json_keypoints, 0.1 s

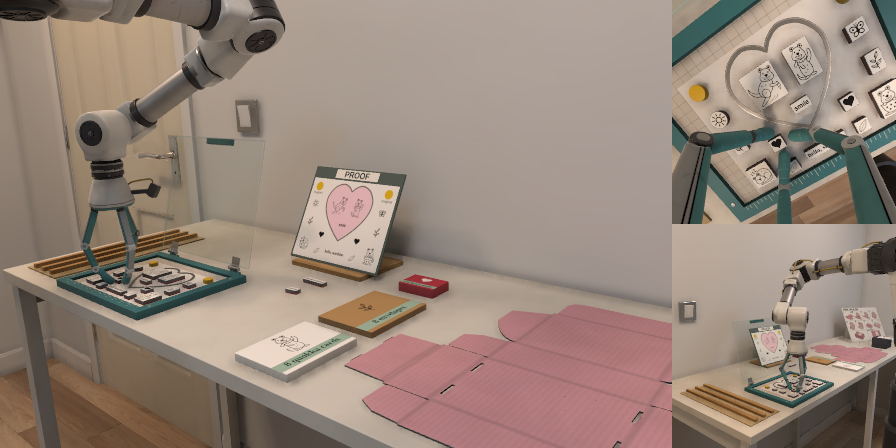R 347 -239 22, 0 0 -100, -89 45 0, 22, tips 0 -20 199, 11 6 199, -17 10 199. Base. Camera -887 -423 394, 95 -20 -23, -22 -98 -4
{"arm": {"points": [347.5, -238.9, 142.2, 366.3, -248.5, 22.2, 328.5, -229.3, 22.2], "thumb": [0.0, -20.4, 198.7], "index": [11.2, 6.5, 199.3], "middle": [-16.7, 10.0, 199.4]}, "base": [0.0, 0.0, 0.000]}

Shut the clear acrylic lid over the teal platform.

{"arm": {"points": [347.5, -239.0, 142.2, 368.0, -249.5, 22.2, 326.7, -228.5, 22.2], "thumb": [0.0, -19.8, 199.7], "index": [16.5, 9.7, 199.3], "middle": [-17.3, 10.1, 199.3]}, "base": [-0.1, -0.1, 0.000]}
